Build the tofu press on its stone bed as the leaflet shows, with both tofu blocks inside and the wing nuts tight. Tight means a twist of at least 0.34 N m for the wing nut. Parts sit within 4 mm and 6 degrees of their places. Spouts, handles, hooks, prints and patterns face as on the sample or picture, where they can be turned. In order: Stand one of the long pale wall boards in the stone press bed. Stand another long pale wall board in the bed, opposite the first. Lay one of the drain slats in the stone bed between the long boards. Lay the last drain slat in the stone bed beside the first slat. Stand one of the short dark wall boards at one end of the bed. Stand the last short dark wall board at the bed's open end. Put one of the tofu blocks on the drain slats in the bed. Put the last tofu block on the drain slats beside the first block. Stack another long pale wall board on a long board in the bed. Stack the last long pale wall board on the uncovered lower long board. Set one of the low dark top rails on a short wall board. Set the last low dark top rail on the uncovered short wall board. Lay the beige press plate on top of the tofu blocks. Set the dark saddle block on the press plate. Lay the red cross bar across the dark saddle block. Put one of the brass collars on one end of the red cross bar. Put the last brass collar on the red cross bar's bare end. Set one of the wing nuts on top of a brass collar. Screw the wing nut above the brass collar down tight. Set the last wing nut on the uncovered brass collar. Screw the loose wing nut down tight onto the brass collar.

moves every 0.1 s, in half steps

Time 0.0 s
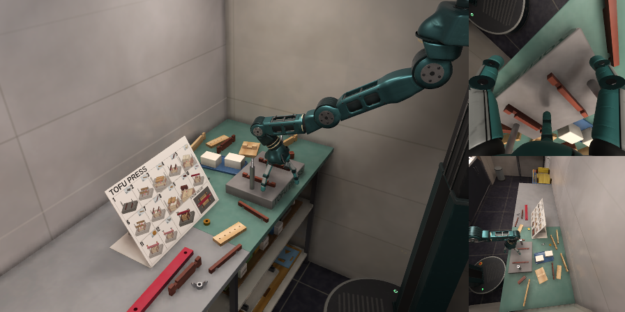C531 R541723579500600500402500522148t500416653i573542653m427542653e581641561

hold
R497500497502506499500t500506500i495497500m505497500
R492500492504516501500t500512500i490494500m510494500
R483496484509530502500t500511500i490494500m510494500
R475490476511544503500t500509500i491495500m509495500
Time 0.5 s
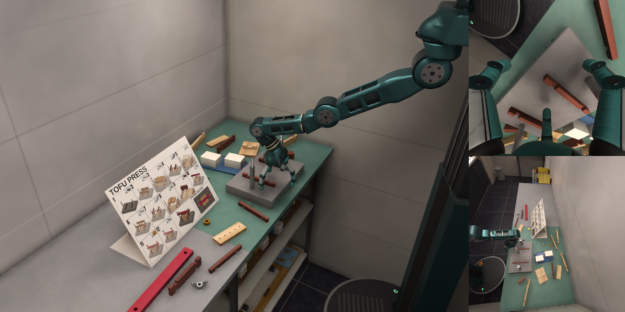C531 R539723577500600505407498537127t500428653i562536653m438536653e580640560

R464476467513554501500t500506500i491495500m509495500
R460464459512560499500t500505500i491495500m509495500
R452446455510558499500t500505500i491495500m509495500
R447432452506554498500t500507500i491495500m509495500
R442420456504546501500t500508500i490494500m510494500
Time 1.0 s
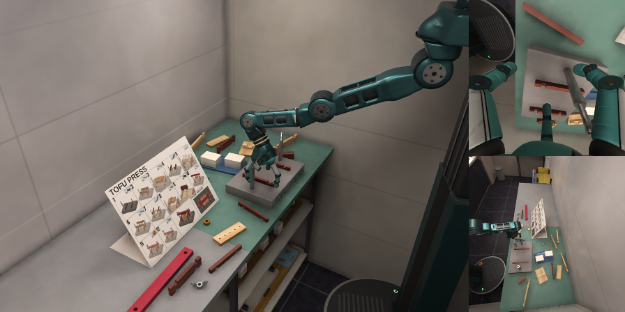C531 R526709566505599513438493578100t500438653i549528653m451528653e574632556

R441414460505536503500t500508500i490494500m510494500
R441414467504526505500t500508500i490494500m510494500
R441410473503518510500t500508500i490494500m510494500
R441408481504514513500t500508500i489494500m511494500
R442410487506510515500t500510500i489494500m511494500
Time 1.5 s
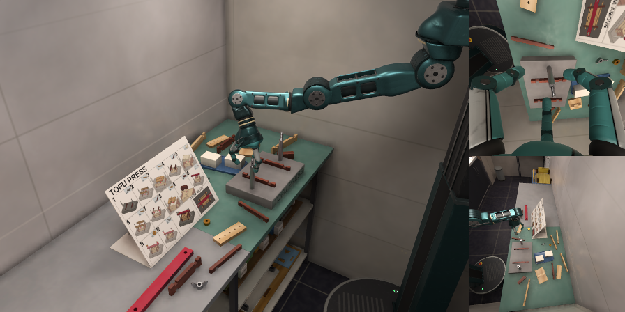C531 R511686558500599516455485588067t500451653i533519653m467519653e567619552

R440406494509508518500t500512500i495497500m505497500
R441408498510504520500t500512500i496498500m504498500
R441408506511504524500t500509499i498499499m502499499
R443406512513506525500t500509497i486492495m514492495
R447408517516508527500t500503500i499499500m501499500
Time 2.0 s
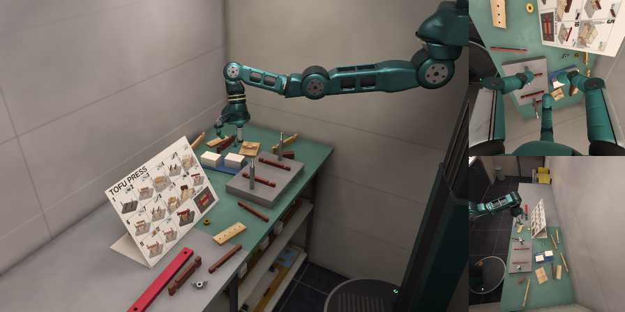C531 R495661560481594527465468588039t500467651i522513651m478513651e564609549

R448406523519510530500t500504499i496498499m504498499
R457414531520516534500t500512497i490494496m510494496
R467424536518522536500t500501501i504502501m496502501
R478454533514522529500
R490490524509516518500
